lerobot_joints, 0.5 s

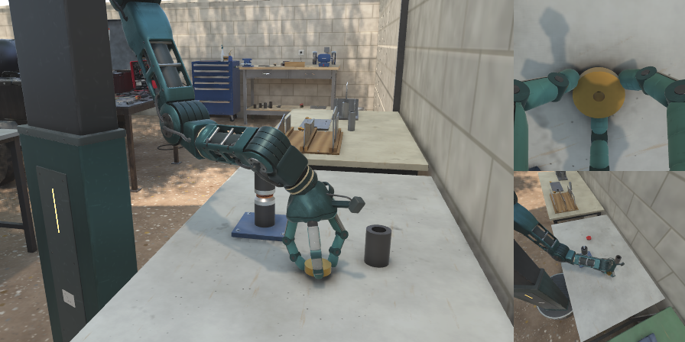R joints 103 27 68 41 -75 100, 39 -513 22, -2 -17 -99, -87 49 -7, 44, tips 0 -30 152, 26 15 152, -27 16 152. Torso joints 712. Base. Camera -617 -855 419, 77 57 -28, 59 -81 -1
{"j1.pos": 102.6, "j2.pos": 27.0, "j3.pos": 67.7, "j4.pos": 40.8, "j5.pos": -75.3, "j6.pos": 99.7, "grip.pos": 30, "thumb_x.pos": 0.0, "thumb_y.pos": -30.4, "thumb_z.pos": 152.0, "index_x.pos": 25.6, "index_y.pos": 14.8, "index_z.pos": 151.8, "middle_x.pos": -27.0, "middle_y.pos": 15.6, "middle_z.pos": 152.0, "t1.pos": 712.0, "forward.pos": 0.0, "left.pos": 0.0, "turn_left.pos": 0.0}

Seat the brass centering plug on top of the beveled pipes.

{"j1.pos": 102.6, "j2.pos": 26.9, "j3.pos": 68.1, "j4.pos": 40.7, "j5.pos": -75.5, "j6.pos": 99.9, "grip.pos": 20, "thumb_x.pos": 0.0, "thumb_y.pos": -23.0, "thumb_z.pos": 150.0, "index_x.pos": 17.1, "index_y.pos": 10.1, "index_z.pos": 148.9, "middle_x.pos": -17.4, "middle_y.pos": 9.8, "middle_z.pos": 148.9, "t1.pos": 741.9, "forward.pos": -0.2, "left.pos": 0.0, "turn_left.pos": 0.0}
